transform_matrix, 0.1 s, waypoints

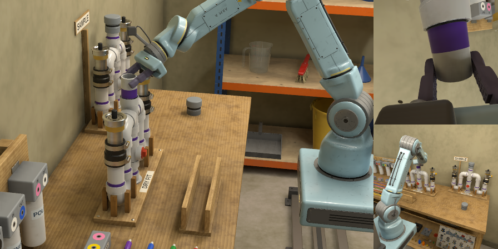R 673 144 316, 66 56 -50, -65 76 0, 40. Base. Camera 317 1651 903, 11 -90 -42, -99 -14 3
matrix: -0.382 -0.645 0.662 0.673 -0.327 0.764 0.556 0.144 -0.864 -0.004 -0.503 0.316; gripper: 0.040
base: 0.000 0.000 0.000

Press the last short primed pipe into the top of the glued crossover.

matrix: -0.380 -0.645 0.663 0.673 -0.328 0.764 0.556 0.143 -0.865 -0.006 -0.502 0.303; gripper: 0.026
